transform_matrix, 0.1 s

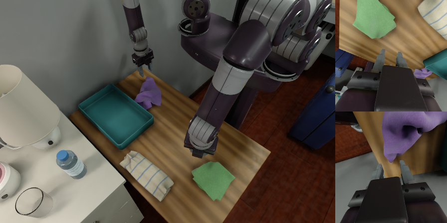R 206 -362 76, -6 1 -100, 99 -12 -6, 48. L 408 132 142, -20 -9 -98, 42 -91 0, 34. Base. Camera 706 275 790, -43 -42 -80, -68 73 -2
right matrix: 0.121 0.991 -0.061 0.206 0.993 -0.121 0.008 -0.362 0.001 -0.061 -0.998 0.076; gripper: 0.048
left matrix: 0.887 0.419 -0.195 0.408 0.409 -0.908 -0.091 0.132 -0.216 0.001 -0.976 0.142; gripper: 0.034
base: 0.000 0.000 0.000

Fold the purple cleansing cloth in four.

right matrix: 0.117 0.991 -0.057 0.205 0.993 -0.117 0.007 -0.361 0.000 -0.058 -0.998 0.075
left matrix: 0.887 0.419 -0.196 0.408 0.409 -0.908 -0.091 0.132 -0.216 0.001 -0.976 0.142
